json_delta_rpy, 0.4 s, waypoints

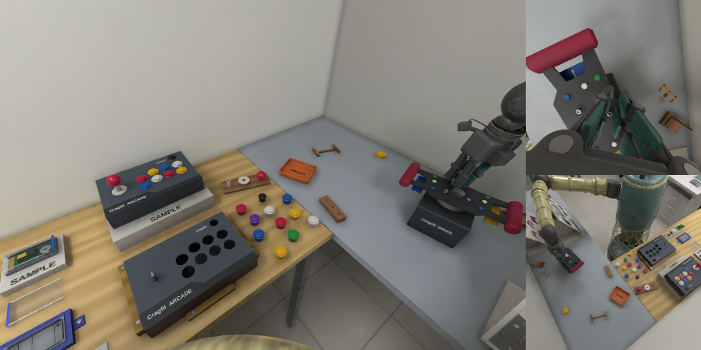R 766 -314 154, 11 6 -99, 45 -89 0, 12. Base. Camera 130 28 575, 71 26 -65, 34 -94 0

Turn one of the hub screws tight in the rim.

{"arm": {"position": {"x": 1.0, "y": -3.8, "z": -0.3}, "rotation": {"roll": 0.1, "pitch": 0.0, "yaw": -11.8}, "grip": 0.04}}
